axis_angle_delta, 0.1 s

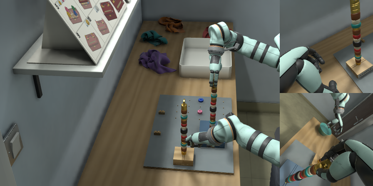R 499 2 289, 0 -1 -100, 18 98 -1, 15, tips 13 26 104, 18 53 104, 3 54 104. L 544 293 196, -1 -42 -91, -100 2 0, 29, tips 13 -11 91, 13 -68 91, 5 -37 62. Base. Camera 516 1463 1176, 17 -83 -54, -98 -16 -5

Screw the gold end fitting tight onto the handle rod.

right position: 0.0 0.2 0.1; rotation: 0.02 0.00 -1.00 20.0; gripper: 0.1; thumb: 0.1 1.1 -0.3; index: -0.1 -0.5 -0.1; middle: 0.0 -0.3 -0.1
left position: 0.0 0.0 0.0; gripper: 2.9; thumb: 0.0 0.0 0.0; index: 0.0 0.0 0.0; middle: 0.0 0.0 0.0
base: 0.0 0.0 0.0
